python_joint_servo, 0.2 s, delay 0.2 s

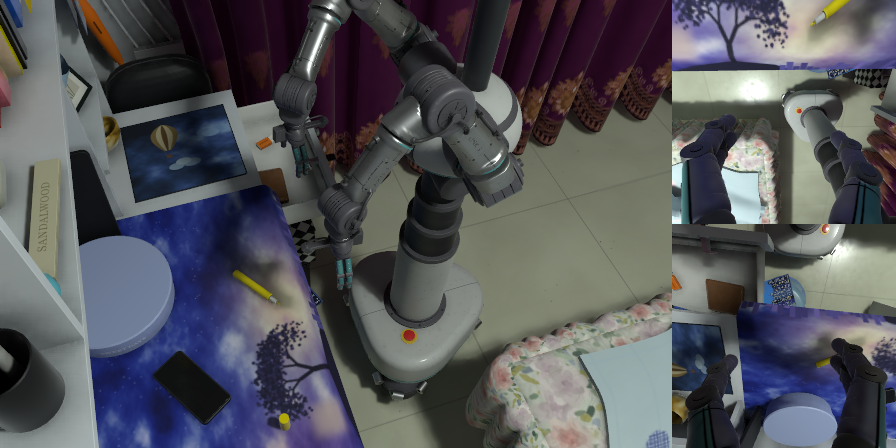R joints 146 2 37 99 -31 -54 -51, 329 -48 961, 7 -3 -100, -18 98 -4, 72, tips 0 -42 96, 8 41 97, -8 41 97. L joints 154 -6 -10 113 15 -42 67, 314 208 939, 2 -1 -100, -10 -100 0, 73, tips 0 42 96, 8 -41 97, -8 -41 97. Torso joints 271. Camera 508 764 1896, -18 -55 -81, -95 31 1
right.servo_j([2.541, 0.031, 0.639, 1.735, -0.539, -0.938, -0.896])
right.gripper.move(0.072)
right.move_thumb(0.000, -0.042, 0.096)
right.move_index(0.008, 0.041, 0.097)
right.move_middle(-0.008, 0.041, 0.097)
left.servo_j([2.686, -0.101, -0.178, 1.971, 0.262, -0.736, 1.162])
left.gripper.move(0.073)
left.move_thumb(0.000, 0.042, 0.096)
left.move_index(0.008, -0.041, 0.097)
left.move_middle(-0.008, -0.041, 0.097)
torso.move(0.271)

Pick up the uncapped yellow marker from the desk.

right.servo_j([2.540, 0.006, 0.659, 1.758, -0.679, -0.856, -1.049])
right.gripper.move(0.045)
right.move_thumb(0.000, -0.031, 0.096)
right.move_index(0.008, 0.024, 0.097)
right.move_middle(-0.008, 0.024, 0.097)
left.servo_j([2.572, -0.088, -0.109, 1.864, 0.237, -0.693, 1.089])
left.gripper.move(0.045)
left.move_thumb(0.000, 0.031, 0.096)
left.move_index(0.008, -0.024, 0.097)
left.move_middle(-0.008, -0.024, 0.097)
